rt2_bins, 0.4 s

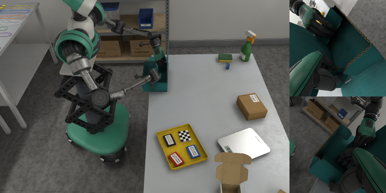R 460 -110 794, 1 11 -99, -2 99 11, 53, tips 16 18 124, 22 87 125, 4 86 124, -13 83 122, -28 79 109. L 515 89 789, 35 1 -94, -3 100 0, 0, tips 18 -44 123, 16 -55 126, 6 -45 62, -10 -43 56, -22 -42 51. Base. Camera 534 -1371 1917, -8 71 -70, 100 5 -6

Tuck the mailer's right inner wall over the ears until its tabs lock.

0 128 127 130 165 127 128 154 128 128 128 128 128 128 128 128 128 128 129 128 128 128 128 128 128 128 128 128 128 255 128 128 128 128 128 128 128 128 128 128 128 128 128 128 128 128 128 128
